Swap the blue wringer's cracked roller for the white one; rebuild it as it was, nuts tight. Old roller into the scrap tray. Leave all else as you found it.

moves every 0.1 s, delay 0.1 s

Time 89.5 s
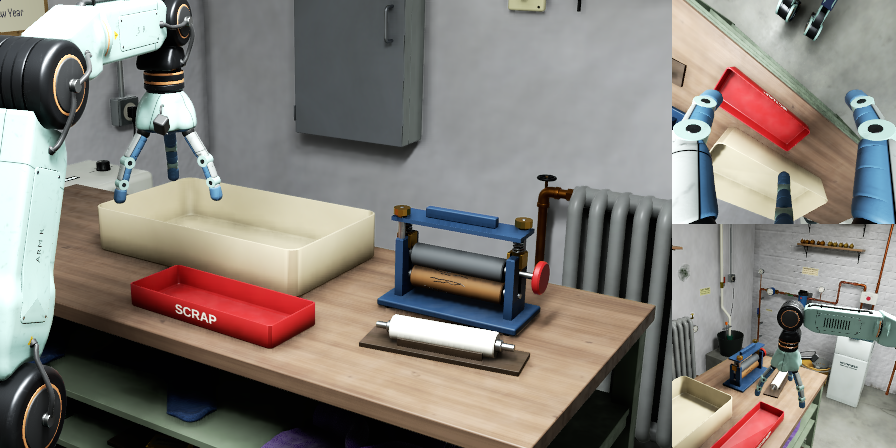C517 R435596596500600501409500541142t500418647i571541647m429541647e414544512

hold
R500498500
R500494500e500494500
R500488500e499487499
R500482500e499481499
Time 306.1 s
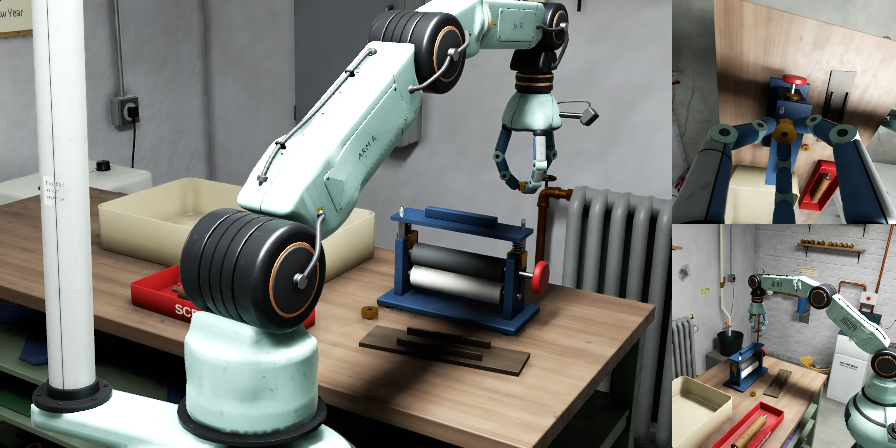C517 R577602617500600499425499434023t500481646i517510646m483510646e525541548

R500504500
hold
hold
hold
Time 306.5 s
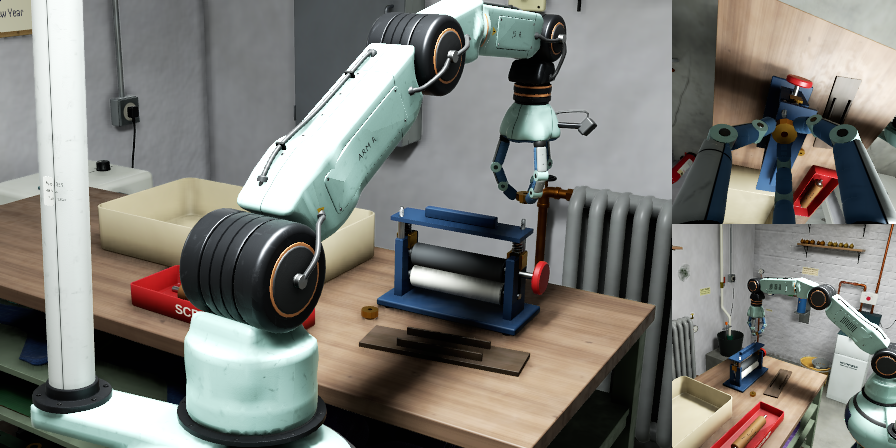C517 R577604617500600500428500431023t500481646i517510646m483510646e526541548

hold
R499505500
R499511500
R500513500
R500513500
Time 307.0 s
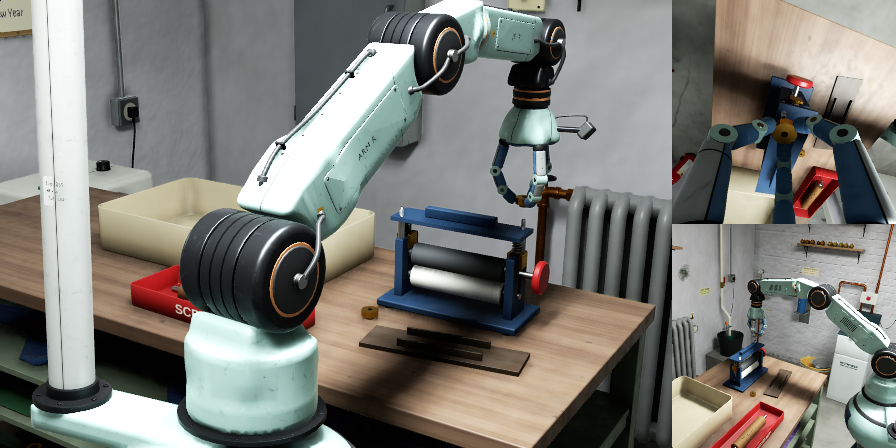C517 R577607617500600500428500431023t500481646i517510646m483510646e525540548

R500509500
R500507500
R500506500
R500505500
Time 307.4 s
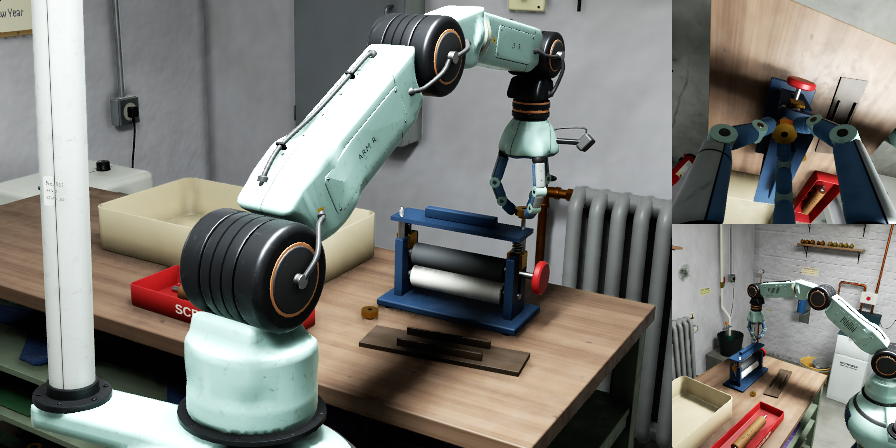C517 R577611617500600500428500431023t500481646i517510646m483510646e526541549

R500505500
R500505500
R500505500
R500505500
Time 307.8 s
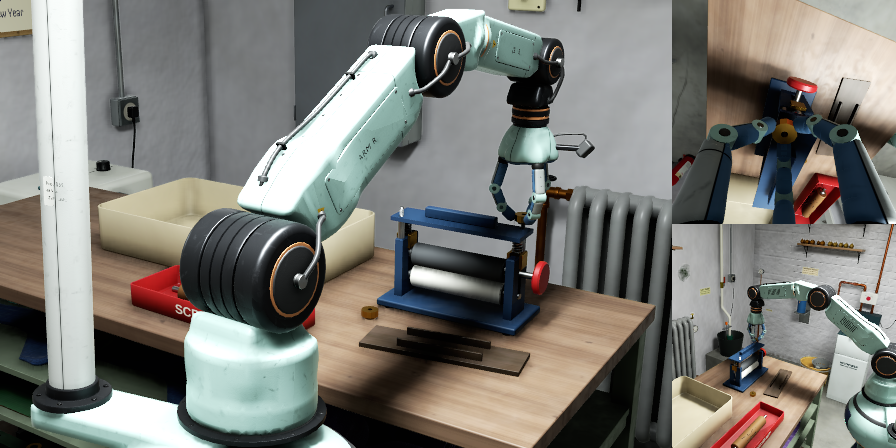C517 R577614618500600500428500431023t500481646i517510646m483510646e526541549

hold
hold
hold
R500500500500509500500
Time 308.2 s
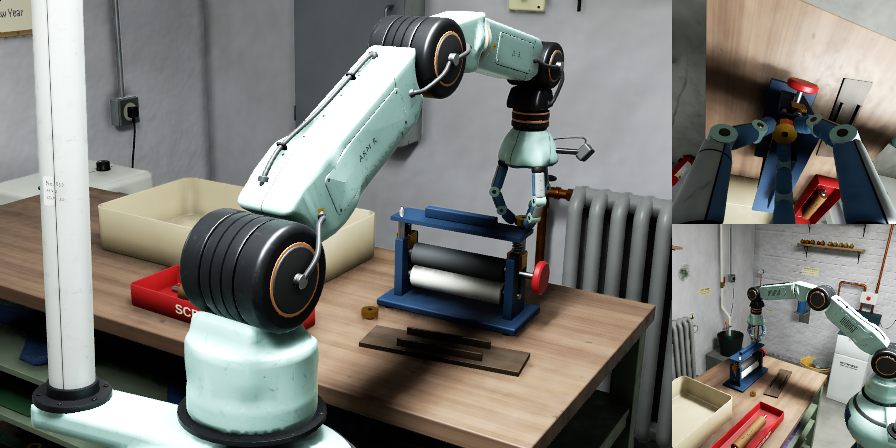C517 R577615618500600500428500431023t500481646i517510646m483510646e526542549

R500500500500520500500
R500501499500535499500
R500501500500548499500
R500500500500552500500
